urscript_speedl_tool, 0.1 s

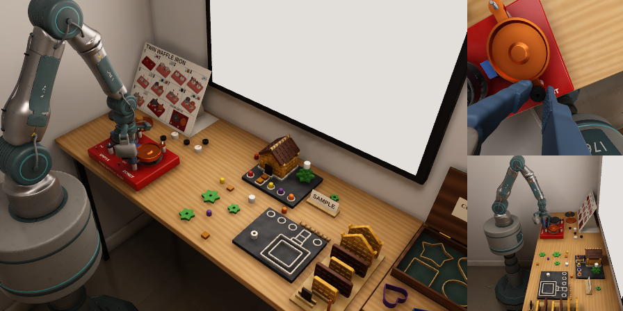R -370 1038 1245, 0 100 0, 13 0 -99, 25. Base. Camera 1139, 0 63 77, 100 0 0

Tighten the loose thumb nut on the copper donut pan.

speedl(in_tool([-0.029, -0.007, 0.000, 0.00, 0.00, 2.26]), a=5)
rq_move(225)
set_base([0.000, 0.000, 0.00])
